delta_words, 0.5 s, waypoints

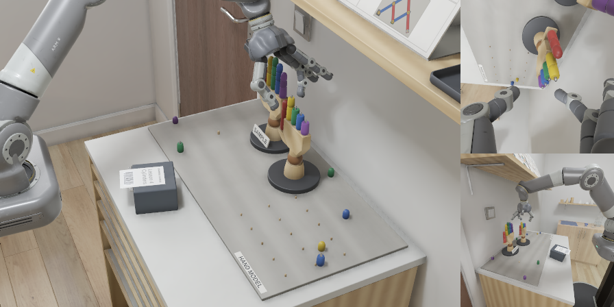R 141 854 1423, 34 86 -37, 81 -7 58, 62, tips 0 -44 176, 30 117 164, 0 42 178, -30 117 163. Base. Camera 1127, 0 59 81, 100 0 0

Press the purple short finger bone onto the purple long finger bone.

R left 70 near 30 tipaway 1 ccw 25 tipleft 1 open 37t500482500i500509493m500518500r500509492 B501500500
